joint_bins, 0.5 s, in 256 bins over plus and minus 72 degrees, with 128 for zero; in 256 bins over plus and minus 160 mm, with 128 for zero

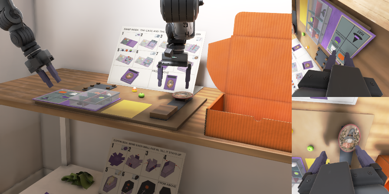R joints -8 6 -15 90 -23 -80 24, 349 -157 81, 0 0 -100, 24 -97 0, 94. L joints 29 65 -113 97 10 1 -60, 185 284 65, 20 -52 -83, -30 77 -56, 29. Torso joints 756. Base. Camera -810 -559 376, 88 39 -28, 42 -91 3

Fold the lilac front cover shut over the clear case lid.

134 126 134 116 137 133 135 255 131 115 123 90 119 179 108 79 128 128 128 128
